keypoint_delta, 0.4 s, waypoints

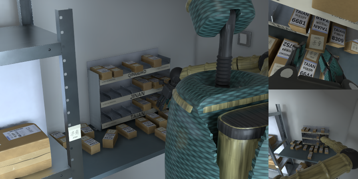R 162 825 1932, -27 89 37, 81 0 59, 53. Base. Camera 910, 0 35 94, 100 1 0

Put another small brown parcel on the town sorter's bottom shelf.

R489506513508499509493498496 B500500500
